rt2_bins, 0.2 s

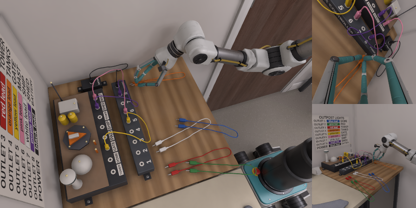R 613 -491 51, 62 -10 -78, 25 -92 32, 6, tips 0 -13 199, 4 2 198, -9 6 199. Base. Camera 756 39 802, -20 -47 -86, -95 32 5

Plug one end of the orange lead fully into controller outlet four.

0 128 129 145 128 128 130 255 128 132 126 125 126 127 131 125 126 128 128 128
